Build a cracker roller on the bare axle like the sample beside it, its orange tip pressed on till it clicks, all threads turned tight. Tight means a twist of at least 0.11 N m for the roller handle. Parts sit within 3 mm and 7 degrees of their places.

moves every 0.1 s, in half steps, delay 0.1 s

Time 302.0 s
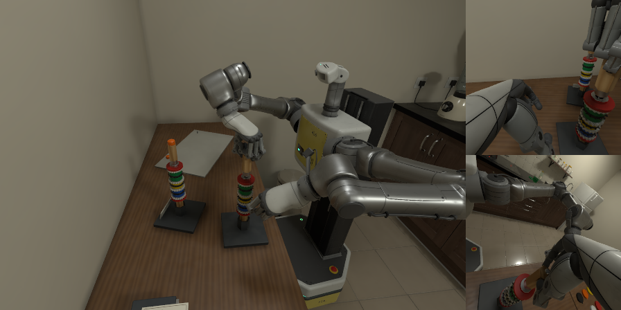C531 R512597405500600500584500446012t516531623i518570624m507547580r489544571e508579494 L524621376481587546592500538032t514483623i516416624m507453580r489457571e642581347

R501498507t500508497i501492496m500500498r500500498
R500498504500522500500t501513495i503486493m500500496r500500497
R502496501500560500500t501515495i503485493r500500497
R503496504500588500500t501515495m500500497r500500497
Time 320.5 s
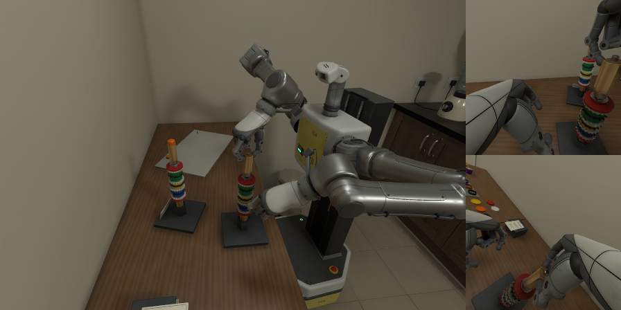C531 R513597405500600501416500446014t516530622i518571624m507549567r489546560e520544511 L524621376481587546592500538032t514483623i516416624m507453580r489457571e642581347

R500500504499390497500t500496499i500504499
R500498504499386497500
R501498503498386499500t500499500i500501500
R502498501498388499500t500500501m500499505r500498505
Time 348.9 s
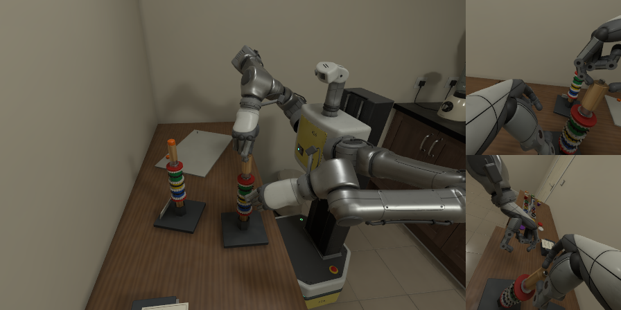C531 R511592406500600500466500406015t516529622i519570624m507549568r489547560e516544520 L521613385472568568593500538028t515480622i517418624m507453580r489457571e644582347

R440454558500504500500t499496500m500499506r500498505e489498541 L488472534533500514500
R424480572i499504500m500498508r500499506e475510555 L488474534530500512500
R420506577500504500500i499501500m500498508r500499506e468520560 L489478530524500510500
R420526577m500500506r500499505e467526562 L491480527514500507500
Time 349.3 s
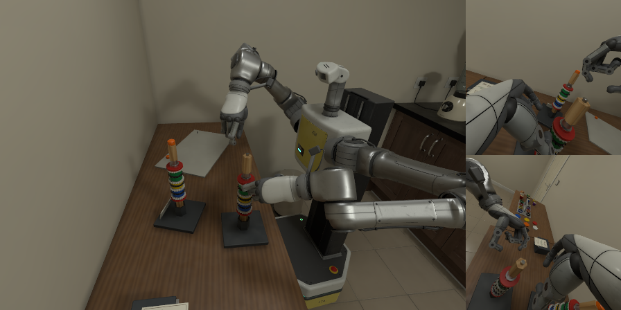C531 R499586417500600500464500407020t515525622i518576624m507547575r489545566e512545532 L518608391468551580593500538028t515480622i517418624m507453580r489457571e643584346

R424536576502502501500m500500504r500498504 L495480524
R427540576502504501500r500499503 L498486517
R429542576500504500500
R430546575e476534557
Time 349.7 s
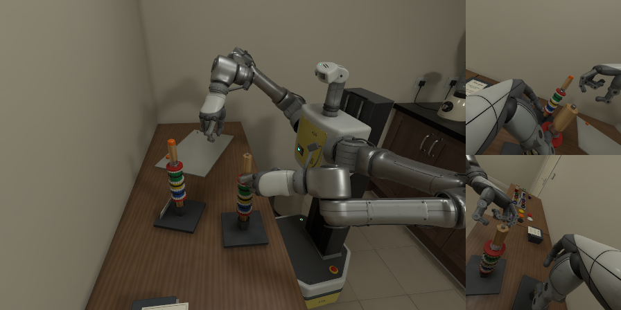C531 R482594433500600500462500408020t515525622i517576624m507547580r489543571e506552546 L516605395467547582593500538028t515480622i517418624m507453580r489457571e642584346

R432548576500502500500
R434548575500504500500
R433550576500504500500
R434550579502504501500e487536549
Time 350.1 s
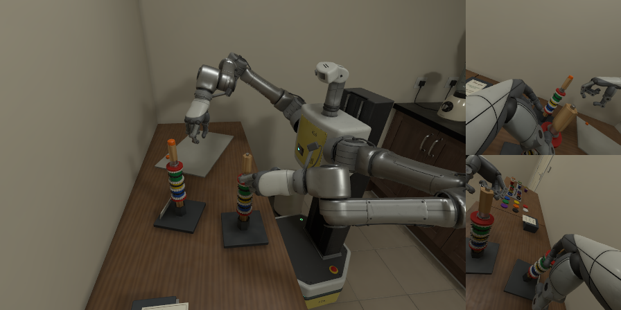C531 R467605449500600499460500408020t515525622i517576624m507547580r489543571e502560559 L517605395467547582593500538028t515480622i517418624m507453580r489457571e642584346

R437552578502504501500e491534549
R440552577e492538547
R439552579500502500500e493540546
R438552581500504500500
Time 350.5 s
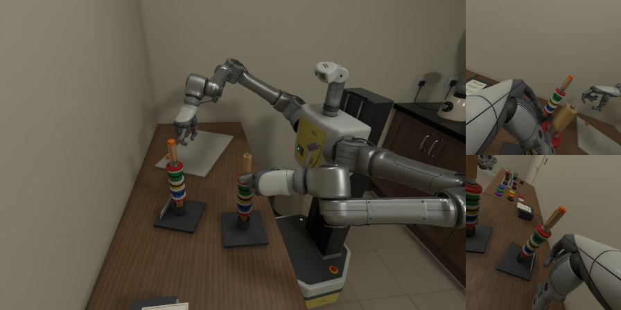C531 R452618467500600500458500409020t515525622i517576624m507547580r489543571e500567570 L517605395467547582593500538028t515480622i517418624m507453580r489457571e642584346

R440552582 L501496503
R443552584500504500500
R444552582500504500500e499536538
R443552584e499534533
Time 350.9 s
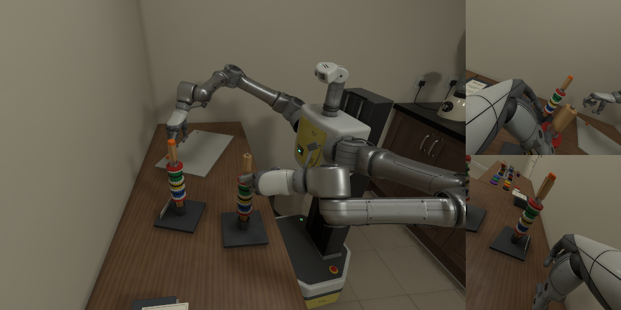C531 R441628482501600500456500410020t515525622i517576624m507547580r489543571e500576580 L516605395467547582593500538028t515480622i517418624m507453580r489457571e642584346

R446552583502504501500
R448554584
R448554584499504502500
R450556584499504502500
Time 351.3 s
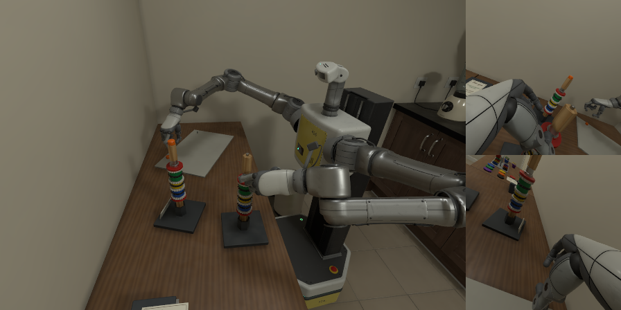C531 R427641502500600500453500411020t515525622i517576624m507547580r489543571e500584586 L516605395467547582593500538028t515480622i517418624m507453580r489457571e642584346

R452556583e497536514
R452560583502504501500
R456560581
R463558571500502500500
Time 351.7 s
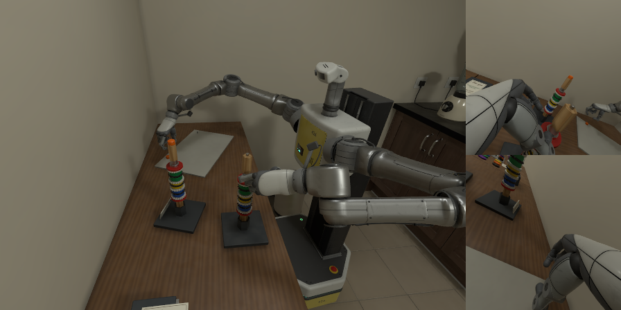C531 R418653517500600500451500413020t515525622i517576624m507547580r489543571e500593590 L516605395467547582593500538028t515480622i517418624m507453580r489457571e642584346

R471556559500502500500
R484546537
R495534520
R501514507
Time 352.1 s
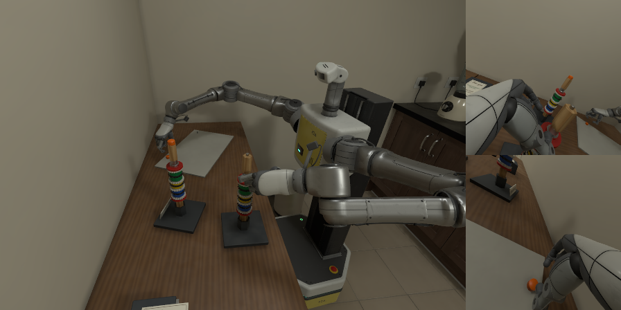C531 R412664528500600500451500413020t515525622i517576624m507547580r489543571e499600591 L516605395467547582593500538028t515480622i517418624m507453580r489457571e642584346

R503504504
hold
hold
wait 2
R503498499
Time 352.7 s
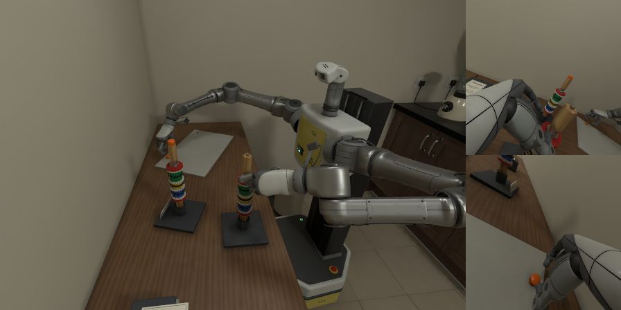C531 R412665528500600500451500413020t515525622i517576624m507547580r489543571e499600591 L516605395467547582593500538028t515480622i517418624m507453580r489457571e642584346

R501498498
hold
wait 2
Rt500500501i500502502m500500502
Rt498494506i500510508m499501513
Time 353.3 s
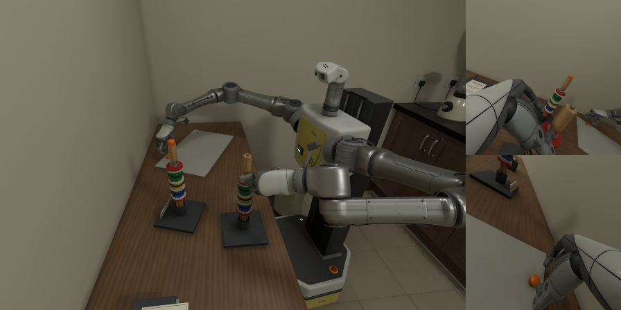C531 R412665528500600500451500413021t515525623i517577624m507547580r489543571e499600591 L516605395467547582593500538028t515480622i517418624m507453580r489457571e642584346

Rt496482512i502523512m498510534
Rt494471510i504529509m499540549
Rt495474504i507523503m500556540
Ri507511499m502551519
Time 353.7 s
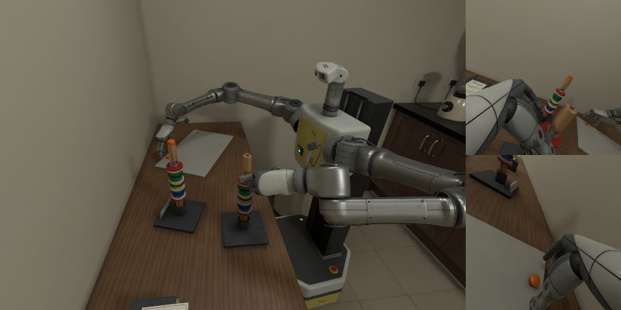C531 R412665528500600500451500413082t510497635i521608636m505582632r489543571e499600591 L516605395467547582593500538028t515480622i517418624m507453580r489457571e642584346

Rt499492498i504504499m502530503
Rm501513499
hold
Rt501504501i500497501m500495500
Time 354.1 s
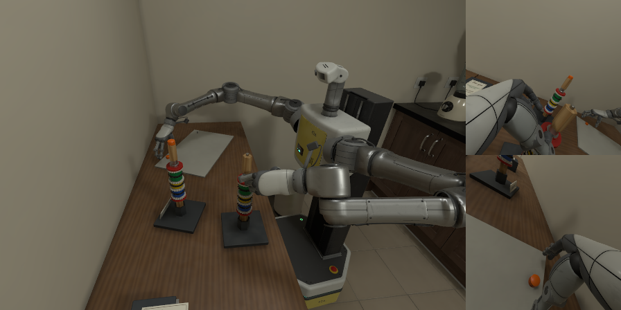C531 R412665528500600500451500413104t509490633i525612635m507612635r489543571e499600591 L516605395467547582593500538028t515480622i517418624m507453580r489457571e642584346

Rt501508501i500493501m500491500
Rt502510500i500490500m500488500
Rt502510500i500491500m500489500
Rt502509500i501491499m500489500
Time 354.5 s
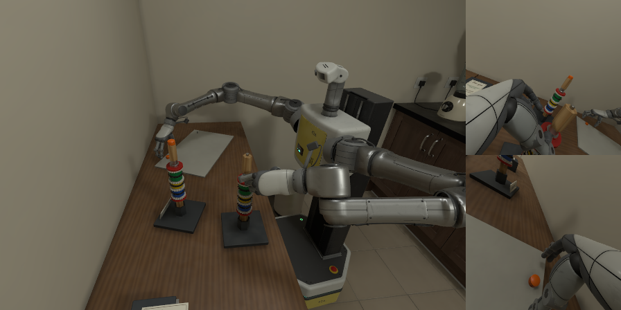C531 R412665528500600500451500413083t510501634i525601636m507600635r489543571e499600591 L516605395467547582593500538028t515480622i517418624m507453580r489457571e642584346

Rt502510500i501491500m500489500
Rt502510500i500490500m500489500
Rt502510500i500490500m500489500
Rt502510500i500489500m500490500
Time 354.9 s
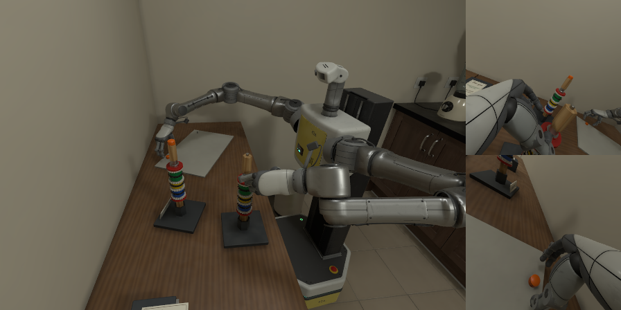C531 R412665528500600500451500413058t512513634i526589636m507586635r489543571e499600591 L516605395467547582593500538028t515480622i517418624m507453580r489457571e642584346

Rt502510500i500489500m500495500
Rt501509500i500495500m500495500
Rt500502500i500495500m500496500
Rt500502500i500496500
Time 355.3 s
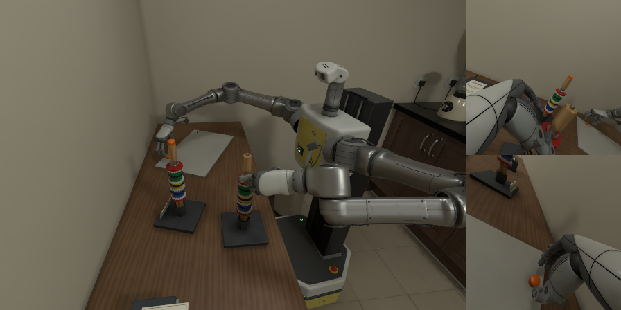C531 R412665528500600500451500413039t514523634i526579636m507578635r489543571e499600591 L516605395467547582593500538028t515480622i517418624m507453580r489457571e642584346

Ri500497500
Rt500507499i499496499m500497499r500500498
Rt500501500i500499500m500499500r500500501
Rm500501500r500500501
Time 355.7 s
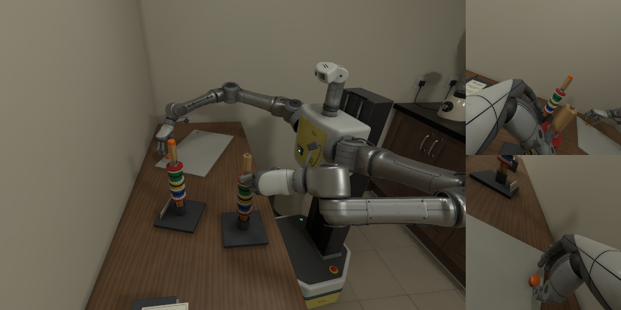C531 R412665528500600500451500413033t515526634i525575635m507575635r489543571e499600591 L516605395467547582593500538028t515480622i517418624m507453580r489457571e642584346

Rt500498500i500501500
Ri500501500m500501500
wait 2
R504510502e496500494
R504520502
R502524501
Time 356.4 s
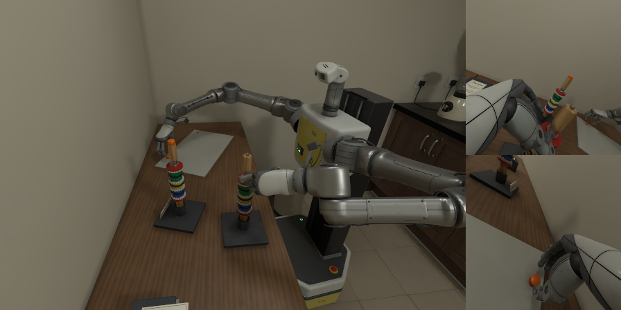C531 R412667528500600500451500413035t514525634i525576635m507577635r489543571e499600591 L516605395467547582593500538028t515480622i517418624m507453580r489457571e642584346

R502522501
R502516501
R502512501
hold
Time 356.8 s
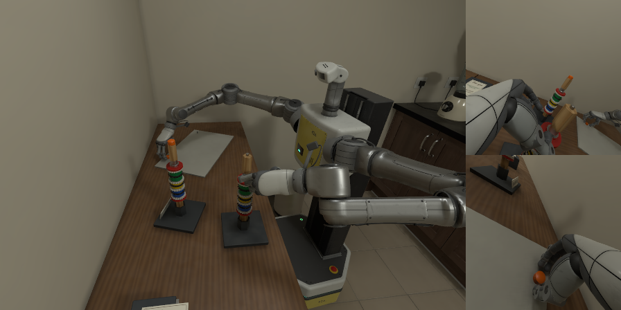C531 R412671528500600500451500413035t514525634i525576635m507577635r489543571e498602591 L516605395467547582593500538028t515480622i517418624m507453580r489457571e642584346

hold
Ri500498500m500498500
Rt501504501i500495500m500495500
hold
Ri500494500m500495500
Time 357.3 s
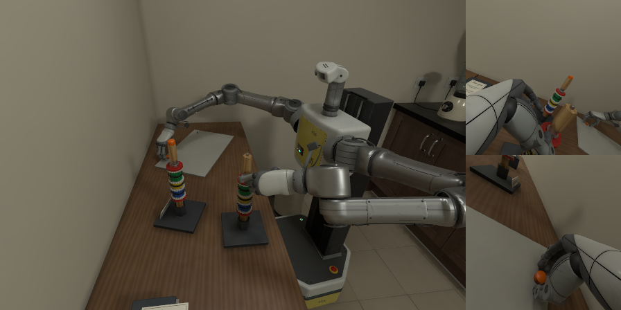C531 R412671528500600500451500413030t515527634i526573636m507572635r489543571e498602591 L516605395467547582593500538028t515480622i517418624m507453580r489457571e642584346

Rt501505500i500494500m500495500
Rt501506500i500495500m500495500
R502502501i500494500m500495500
Rt501507500i500494500m500495500
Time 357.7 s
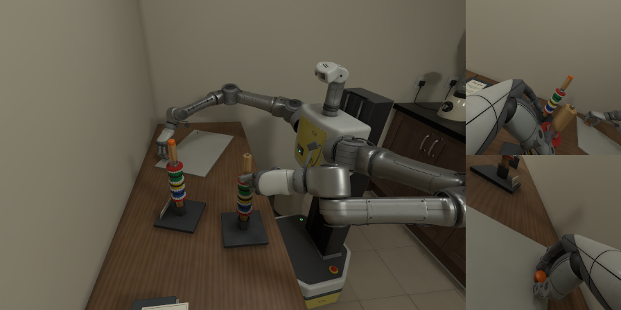C531 R412671528500600500451500413020t515530635i526566636m507567635r489543571e498602591 L516605395467547582593500538028t515480622i517418624m507453580r489457571e642584346

Rt501505499i500494500m500495500
Rt501506498i500498499m500499499
Rt501512497i499496498m500497498r500500498
Rt502518495i499494497m499495497r500500497
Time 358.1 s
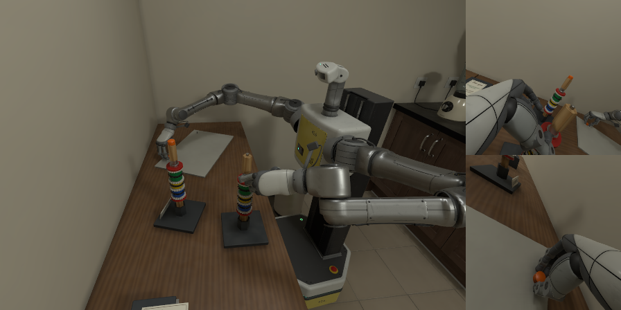C531 R412671528500600500451500413017t515531635i526564636m507565635r489543570e498602590 L516605395467547582593500538028t515480622i517418624m507453580r489457571e642584346

Rt502518495r500500497
Rt502518495i498493497m500494497r500500497
Rt502517496i498492498r500500497
Rt501516496r500500497
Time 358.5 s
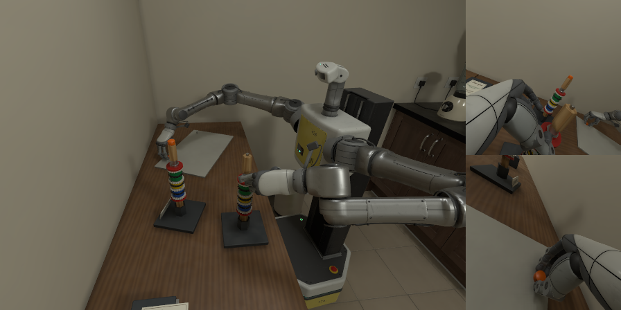C531 R412671528500600500451500413016t516532635i526564636m507565635r489543566e498602591 L516605395467547582593500538028t515480622i517418624m507453580r489457571e642584346

Rt501516496r500500497
R502498501t501516495r500501497
R502494501t501516495i498492497m499494498r500501497
R502484501t501516495r500501497
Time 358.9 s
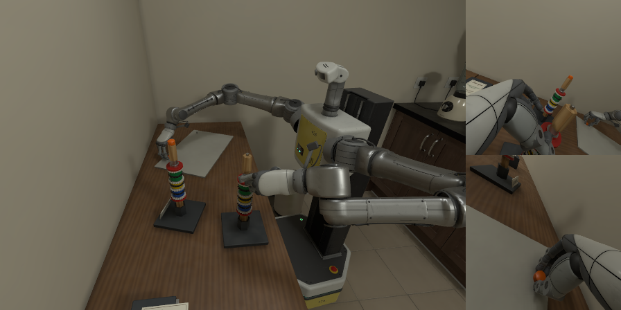C531 R412671528500600500451500413016t516533635i526565636m507565635r489544563e498602591 L516605395467547582593500538028t515480622i517418624m507453580r489457571e642584346

R502474501t501516496r500501498
R504466502t501515496
R504462502t501515496i499491497r500502499
R502474501t501516495
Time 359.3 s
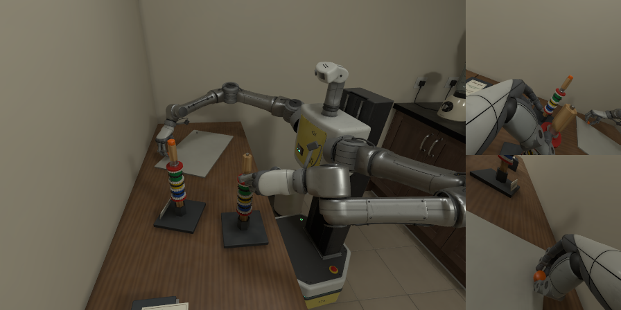C531 R412664528500600500451500413016t516533635i526565636m506565635r489546561e499600591 L516605395467547582593500538028t515480622i517418624m507453580r489457571e642584346

Rt501516495
R502498501t501516495i498491497
Rt501515496
R503494499t501515496 L502498505
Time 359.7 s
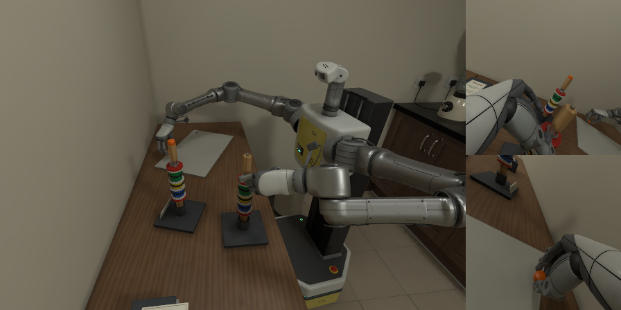C531 R412664528500600500451500413016t516533634i526565636m506565635r489547560e499599591 L516605395467547582593500538028t515480622i517418624m507453580r489457571e642584346

R511478492500502500500t501515496 L495498524
R522460478500504500500t501515495e506468501 L486498542
R536446458500506500500t501515495 L483498548
R549438442500508500500t501515496 L486498542
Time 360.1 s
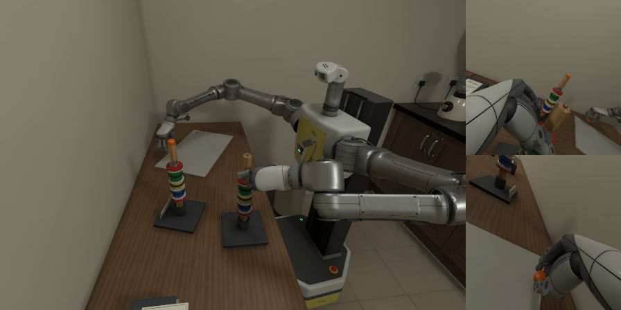C531 R416657523500600500448500414016t516533634i526565636m506565635r489547560e501593592 L514605402467547582593500538028t515480622i517418624m507453580r489457571e638583345

R558436433500508500500t500515496 L491498531
R561440430500510500500t500515496 L495498520i500502500
R561444430500510500500t500515496e508454488 L497498510t501497500i501505500
R561444430498510499500t500515496e506454483
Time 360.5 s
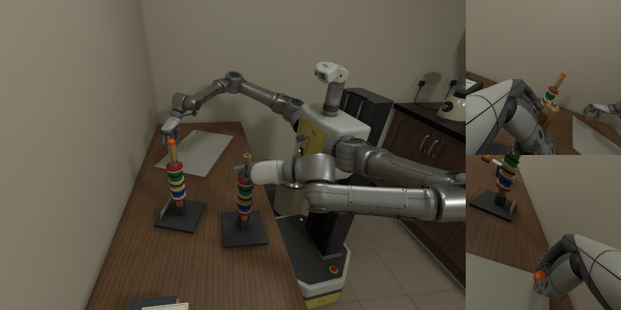C531 R428644508500600501442500418016t516533634i526565636m506565635r489547560e503583592 L512605406467547582593500538027t515480622i517420624m507453580r489457571e634582344

R562444428498508499500t500515496e503458479 Lt501497500i501505500
R562446428498508499500t500515496 Lt501496500i500505500
R559448429500510500500t500515496 Lt501496500i500505500
R560450427500510500500t500515496 Lt501495500i500505500
